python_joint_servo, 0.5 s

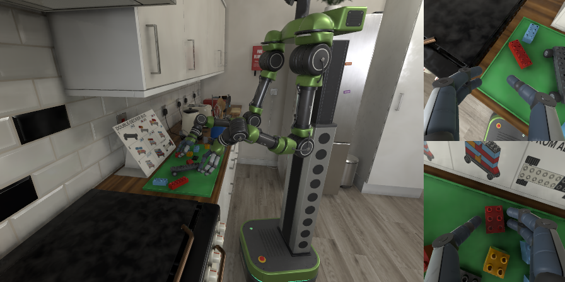R joints -9 10 88 36 -67 71, 658 -88 941, 63 -2 -78, 12 -99 13, 43, tips 0 -31 146, 12 30 146, -12 29 147. L joints 15 -8 123 37 -82 79, 529 281 1023, 58 22 -78, 24 -97 -9, 42, tips 0 31 145, 12 -29 147, -12 -29 147. Torso joints 729. Base. Camera 557 1092 1460, -8 -93 -35, -100 9 0
right.servo_j([-0.153, 0.180, 1.544, 0.634, -1.170, 1.231])
right.gripper.move(0.043)
right.move_thumb(0.000, -0.031, 0.146)
right.move_index(0.012, 0.030, 0.146)
right.move_middle(-0.012, 0.029, 0.147)
left.servo_j([0.261, -0.143, 2.153, 0.646, -1.430, 1.380])
left.gripper.move(0.042)
left.move_thumb(0.000, 0.031, 0.145)
left.move_index(0.012, -0.029, 0.147)
left.move_middle(-0.012, -0.029, 0.147)
torso.move(0.729)
base.move(0.000, 0.000, 0.000)

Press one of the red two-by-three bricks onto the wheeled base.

right.servo_j([-0.153, 0.179, 1.540, 0.635, -1.164, 1.227])
right.gripper.move(0.020)
right.move_thumb(0.000, -0.018, 0.146)
right.move_index(0.012, 0.018, 0.146)
right.move_middle(-0.012, 0.017, 0.147)
left.gripper.move(0.043)
